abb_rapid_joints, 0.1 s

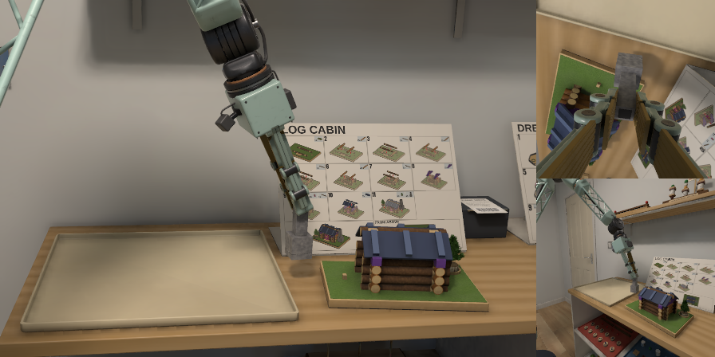R joints 39 26 111 -36 29 75, 576 -564 987, 6 -41 -91, 99 12 1, 23. Torso joints 18. Base. Camera -664 -278 1355, 95 -17 -25, -17 -98 3
MoveAbsJ [38.8,26.0,111.5,-36.3,28.9,74.7], vmax, fine, tool0;
g_MoveTo 23.1;
Set_torso [18.1];
Set_base [0.0,0.0,0.0];

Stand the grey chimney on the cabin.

MoveAbsJ [40.5,27.7,108.7,-37.2,33.6,82.4], vmax, fine, tool0;
g_MoveTo 15.7;
Set_base [0.0,-0.1,0.0];
